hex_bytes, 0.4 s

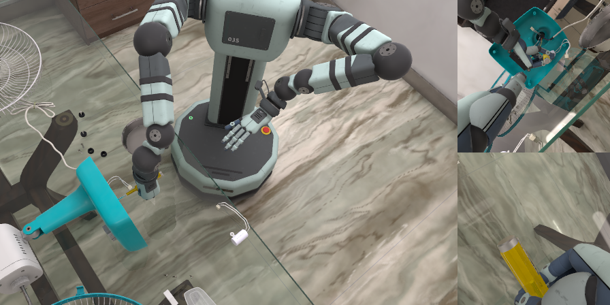R -138 1077 515, -48 76 45, 46 65 -61, 0, tips 14 36 103, 15 42 104, 5 39 52, -9 36 47. L 148 1032 659, -21 96 -20, 69 29 66, 24, tips 47 -87 62, 23 -122 80, 4 -125 91, -15 -121 82. Camera 1133, 9 86 51, 99 -11 0

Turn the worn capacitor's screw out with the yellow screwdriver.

7FA8247EF45B8408C9FFF8008008008008008008008008008008008008007FF800800800801B258008008008008008008007D47D5800800800
